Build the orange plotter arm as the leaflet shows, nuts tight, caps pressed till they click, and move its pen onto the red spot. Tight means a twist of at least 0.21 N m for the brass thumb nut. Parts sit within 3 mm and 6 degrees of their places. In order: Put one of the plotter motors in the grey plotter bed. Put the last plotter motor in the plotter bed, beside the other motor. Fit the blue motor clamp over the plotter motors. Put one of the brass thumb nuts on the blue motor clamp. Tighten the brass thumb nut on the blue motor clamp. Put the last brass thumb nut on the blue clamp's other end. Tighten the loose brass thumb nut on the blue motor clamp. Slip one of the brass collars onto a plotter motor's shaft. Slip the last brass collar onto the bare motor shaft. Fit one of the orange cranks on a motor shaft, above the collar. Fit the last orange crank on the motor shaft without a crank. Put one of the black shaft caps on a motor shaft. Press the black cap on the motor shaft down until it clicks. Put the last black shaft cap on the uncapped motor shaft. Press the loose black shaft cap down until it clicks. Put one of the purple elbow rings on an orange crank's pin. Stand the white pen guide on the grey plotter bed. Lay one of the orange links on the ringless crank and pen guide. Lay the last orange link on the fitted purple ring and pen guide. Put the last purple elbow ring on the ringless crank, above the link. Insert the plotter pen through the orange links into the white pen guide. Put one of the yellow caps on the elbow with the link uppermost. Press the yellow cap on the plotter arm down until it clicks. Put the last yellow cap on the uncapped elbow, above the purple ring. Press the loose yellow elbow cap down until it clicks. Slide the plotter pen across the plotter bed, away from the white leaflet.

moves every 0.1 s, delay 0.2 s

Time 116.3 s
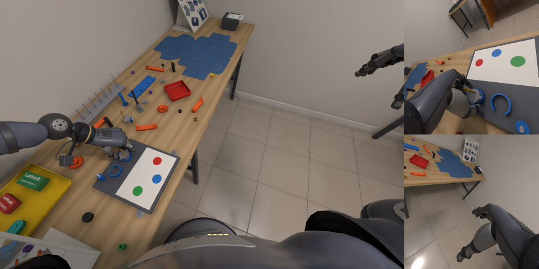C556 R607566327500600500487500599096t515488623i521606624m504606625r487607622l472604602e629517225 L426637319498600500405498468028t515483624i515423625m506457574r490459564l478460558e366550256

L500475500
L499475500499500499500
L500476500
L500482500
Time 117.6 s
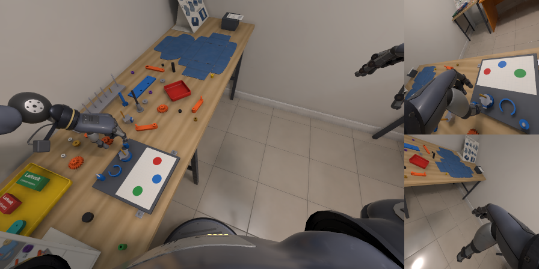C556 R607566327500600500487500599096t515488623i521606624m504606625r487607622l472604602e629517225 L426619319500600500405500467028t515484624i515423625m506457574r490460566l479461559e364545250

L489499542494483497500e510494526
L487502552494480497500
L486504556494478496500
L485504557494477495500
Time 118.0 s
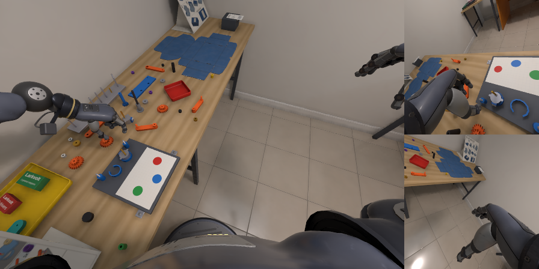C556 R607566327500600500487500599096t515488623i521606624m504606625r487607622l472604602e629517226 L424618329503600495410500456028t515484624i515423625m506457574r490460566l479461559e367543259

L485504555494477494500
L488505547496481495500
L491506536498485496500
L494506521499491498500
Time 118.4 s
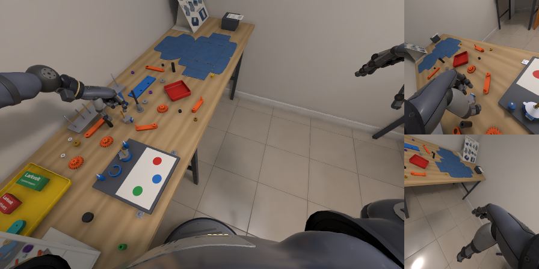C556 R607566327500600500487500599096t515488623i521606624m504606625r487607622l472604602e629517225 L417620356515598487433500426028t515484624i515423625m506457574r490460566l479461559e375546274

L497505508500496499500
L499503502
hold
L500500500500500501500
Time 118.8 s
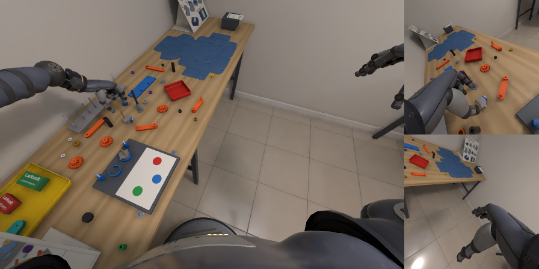C556 R607566327500600500487500599096t515488623i521606624m504606625r487607622l472604602e629517225 L415622366521597487445500417028t515484624i515423625m506457574r490460566l479461559e380549280

hold
hold
hold
L499504499500501500500
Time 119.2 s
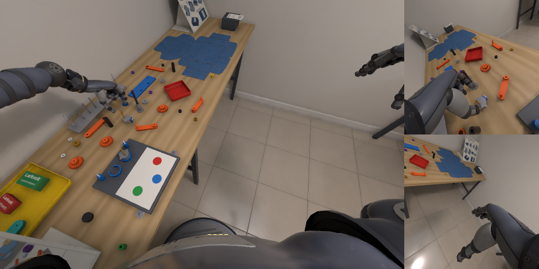C556 R607566327500600500487500599096t515488623i521606624m504606625r487607622l472604602e629517225 L415622367520597487445500416028t515484624i515423625m506457574r490460566l479461559e380549281

L499510499500502500500
L500518499500503500500
L500524499
L500527500500501500500
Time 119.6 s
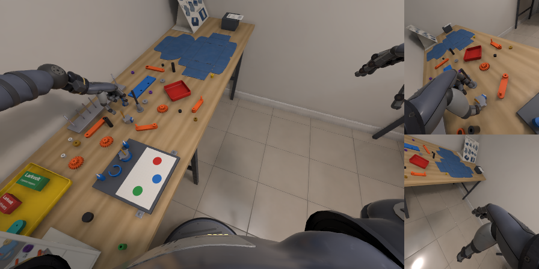C556 R607566327500600500487500599096t515488623i521606624m504606625r487607622l472604602e629517226 L414625366520597486443500418028t515484624i515423625m506457574r490460566l479461559e381551281

L500528500
L500525500
L500519500
L500511500
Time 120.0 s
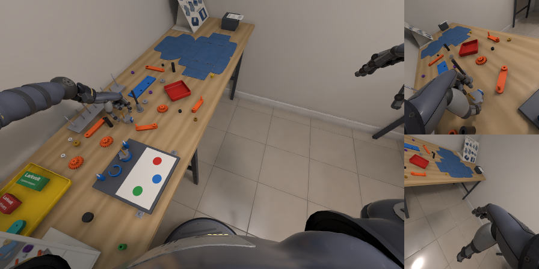C556 R607566327500600500487500599096t515488623i521606624m504606625r487607622l472604602e629517225 L414636366520597486442500419028t515484624i515423625m506457574r490460566l479461559e383558283

L500506500
hold
hold
hold
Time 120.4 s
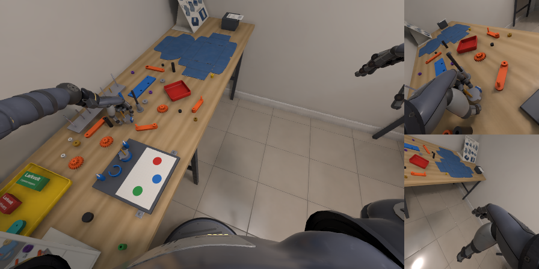C556 R607566327500600500487500599096t515488623i521606624m504606625r487607622l472604602e629517225 L414642366520597486442500419028t515484624i515423625m506457574r490460566l479461559e385562284

Lt500495500i500505500
hold
Lt500495500i500505500
Lt500496500i500505500
Lt500496500i500505500
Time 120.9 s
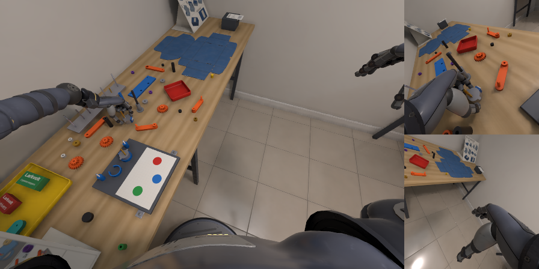C556 R607566327500600500487500599096t515488623i521606624m504606625r487607622l472604602e629517225 L414642366520597486442500419023t515480624i515427625m506457574r490460566l479461559e385562284

Lt500496500i500505500
Lt500498499i500503499
Lt500494498i501507498m500500499r500500499l500500499
Lt500489497i501512497m500500497r500500497l501500497
Lt501487497i502513497
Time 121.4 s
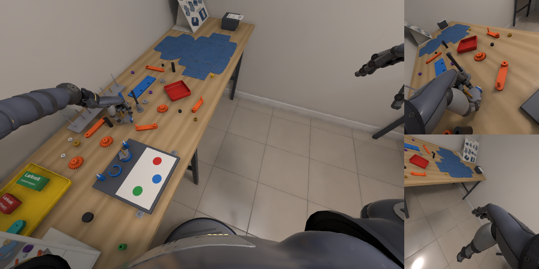C556 R607566327500600500487500599096t515488623i521606624m504606625r487607622l472604602e629517225 L414642366520597486442500419018t515477625i515430626m506457574r490460566l479461559e385562284

Lm500500497r500500497l501499497
Lt501487497m500500497r500500497l501500498
Lm500500497l500500498
Lt502486497i501513497m500500497r500500497l500500498
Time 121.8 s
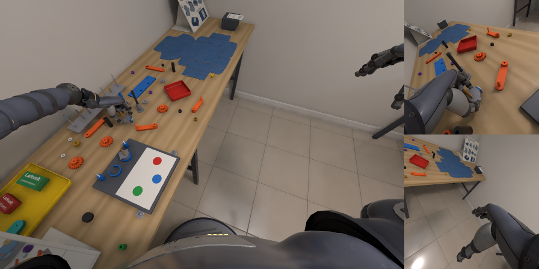C556 R607566327500600500487500599096t515488623i521606624m504606625r487607622l472604602e629517225 L414642366520597486442500419017t515476624i516432625m506457571r490460563l479461557e385562284

Lm500500497l500500498
L501496499m500500497r500499497l500499498
L503490498500501500500m500500497l500499498
L509480495500502500500
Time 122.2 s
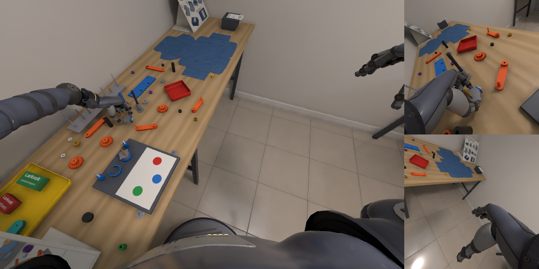C556 R607566327500600500487500599096t515488623i521606624m504606625r487607622l472604602e629517225 L414642366520597486442500419017t515476624i516431625m506457568r490460560l479460554e385562284

L518468491500503500500m500499498r500499498l500499499
L524460488500505500500
L529458486500506500500
L533463484500506500500t501487497m500499499r499498499
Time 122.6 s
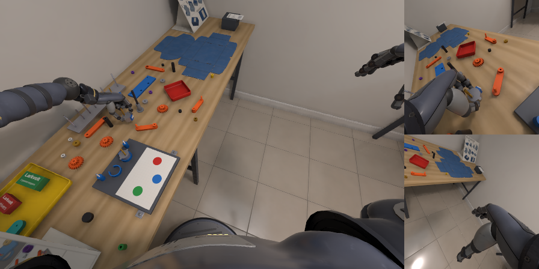C556 R607566327500600500487500599096t515488623i521606624m504606625r487607622l472604602e629517225 L417636365519597486440500420017t515476624i515431625m506457564r490459558l479459552e382555282

L537472482500507499500
L539487481499508499500
L540504481499508500500
L540520481500507500500
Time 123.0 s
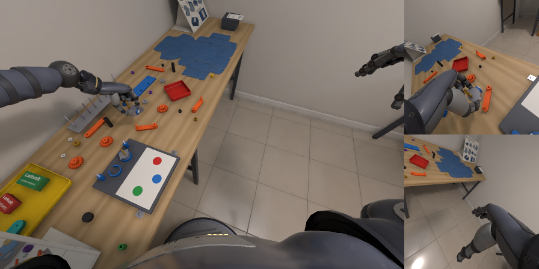C556 R607566327500600500487500599096t515488623i521606624m504606625r487607622l472604602e629517226 L433618357518597485432501427018t515476624i515431625m506455563r490457556l478458551e379544279

L537531482500507500500
L532534485500506499500
L525531488500505499500
L517523491500503500500
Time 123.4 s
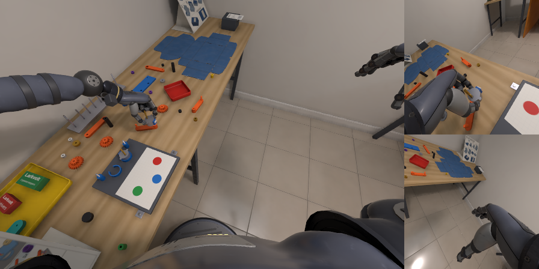C556 R607566327500600500487500599096t515488623i521606624m504606625r487607622l472604602e629517226 L448623349516597482425500434018t515476624i515431625m506455562r490457556l478458551e383545284

L508514496500501500500
L502510499
L500512500
L500513500
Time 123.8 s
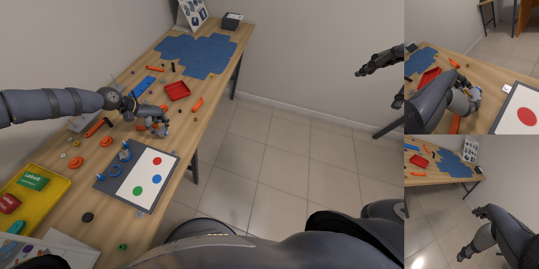C556 R607566327500600500487500599096t515488623i521606624m504606625r487607622l472604602e629517225 L458636345515597481421500439018t515476624i515431625m506455562r490457556l478458551e387550287

L500511500
L500507500
L500504499
L500501500
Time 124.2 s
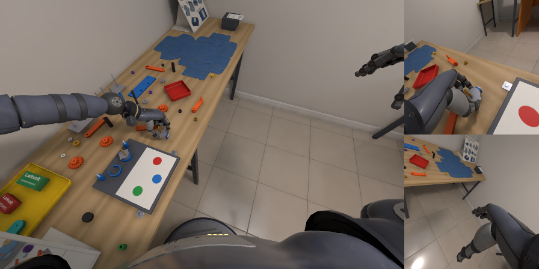C556 R607566327500600500487500599096t515488623i521606624m504606625r487607622l472604602e629517225 L458640345515597481421500439018t515476624i515431625m506455562r490457556l478458551e388554288

hold
hold
L500500500t500490498i501510497
Lt500497499i500504499
Lt500501500i500499500
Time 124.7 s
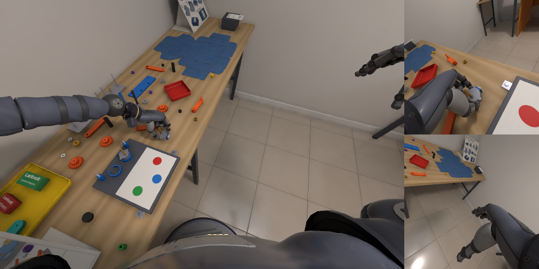C556 R607566327500600500487500599096t515488623i521606624m504606625r487607622l472604602e629517225 L458642345515597481421500439018t515476624i515431625m506455562r490457556l478458551e388555288

Lt500502500i500498500
Lt500503500i500497500
Lt500504500i500496500
Lt500506500i500494500m500501505r500502504l500501502
Li500495500m500502507r500501503l501502506
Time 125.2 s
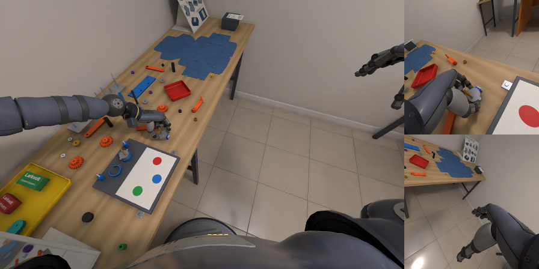C556 R607566327500600500487500599096t515488623i521606624m504606625r487607622l472604602e629517225 L458642345515597481421500439021t515478624i515429625m506455562r490457556l478458551e388555288

Lm500501508r500502507l500501504
Lm500500506r500500504
Lm500500505r500500504l500500502
L499498500r500500502
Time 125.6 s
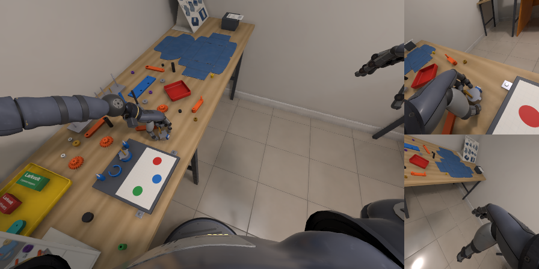C556 R607566327500600500487500599096t515488623i521606624m504606625r487607622l472604602e629517225 L458642345515597481421500439029t515484624i515423625m506457569r490459560l478460556e388555288

L500495500r500500502
L500487500r500500502l500500502
L500480499
L500474499r500501501l501500501
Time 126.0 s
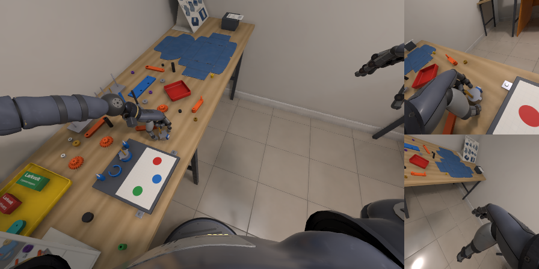C556 R607566327500600500487500599096t515488623i521606624m504606625r487607622l472604602e629517225 L458641345515597481421500438030t515484624i515423625m506457574r490459564l478460558e388554288

L500470500
L500469500l501501501
L500469500
L500470500
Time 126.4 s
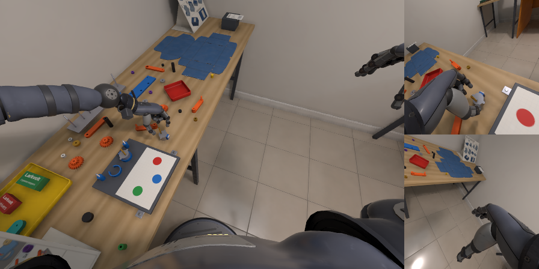C556 R607566327500600500487500599096t515488623i521606624m504606625r487607622l472604602e629517226 L458632345515597481421500439030t515484624i515423625m506457574r490459566l478460559e386547287

L500472500
L500479500
L500486500
hold
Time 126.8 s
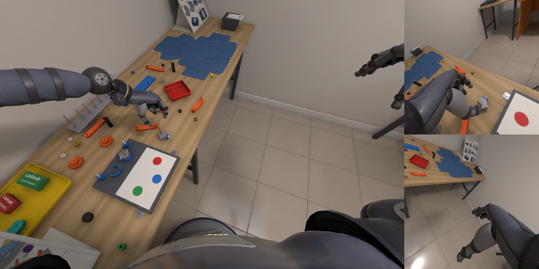C556 R607566327500600500487500599096t515488623i521606624m504606625r487607622l472604602e629517226 L458617345515597481421500438030t515484624i515423625m506457574r490460566l479461560e385539284

L500498500
L500500500
hold
L500501500500501500500t500499500i500501500
L500503500500504500500i501500500
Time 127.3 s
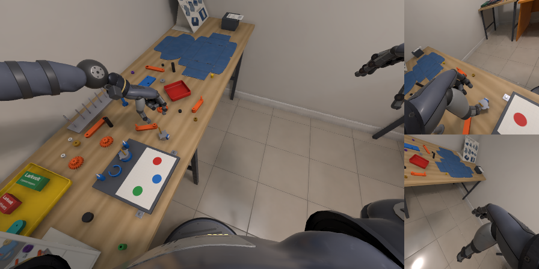C556 R607566327500600500487500599096t515488623i521606624m504606625r487607622l472604602e629517225 L458613345515597481421500439030t515484624i515423625m506457574r490460566l479461560e384537284

L500507500500507500500
L500516499500511500500
L501521499500513500500
L501518500500509500500i499500500
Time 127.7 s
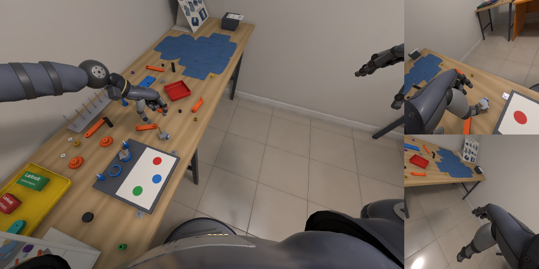C556 R607566327500600500487500599096t515488623i521606624m504606625r487607622l472604602e629517226 L458614345514597480419500442029t515484624i515423625m506457574r490460566l479461560e385539285

L500511500500504500500
hold
L500501499
hold
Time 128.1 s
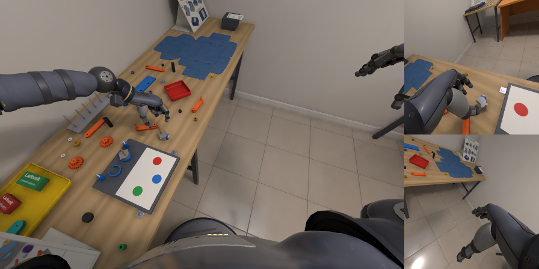C556 R607566327500600500487500599096t515488623i521606624m504606625r487607622l472604602e629517225 L458622344511597478411500455029t515484624i515423625m506457574r490460566l479461560e387546287

hold
hold
L500504500
L500509500500499500500
